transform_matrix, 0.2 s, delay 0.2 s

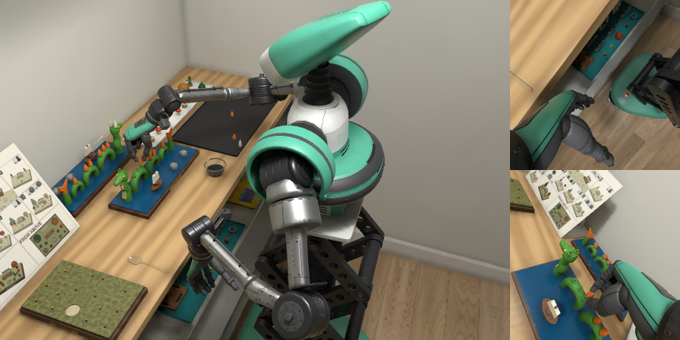R 574 3 113, 3 3 -100, 86 51 4, 3, tips 15 33 125, 16 57 126, 6 45 65, -10 42 57, -22 41 52. L 181 268 -28, -61 10 -78, -74 26 61, 96, tips 15 12 123, 21 -106 124, 4 -106 125, -13 -107 122, -28 -104 102. Base. Camera -190 1032 1035, 27 -74 -62, -94 -35 1
right matrix: -0.508 0.861 0.028 0.574 0.861 0.507 0.032 0.003 0.013 0.041 -0.999 0.113; gripper: 0.003; thumb: 0.015 0.033 0.125; index: 0.016 0.057 0.126; middle: 0.006 0.045 0.065; ring: -0.010 0.042 0.057; little: -0.022 0.041 0.052
left matrix: -0.267 -0.744 -0.612 0.181 -0.959 0.265 0.097 0.268 0.090 0.613 -0.785 -0.028; gripper: 0.096; thumb: 0.015 0.012 0.123; index: 0.021 -0.106 0.124; middle: 0.004 -0.106 0.125; ring: -0.013 -0.107 0.122; little: -0.028 -0.104 0.102
base: 0.000 0.000 0.000

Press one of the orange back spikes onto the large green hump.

right matrix: -0.508 0.861 -0.008 0.574 0.861 0.508 -0.011 0.003 -0.006 -0.013 -1.000 0.101; gripper: 0.000; thumb: 0.016 0.043 0.122; index: 0.017 0.048 0.123; ring: -0.010 0.043 0.057; little: -0.021 0.041 0.052
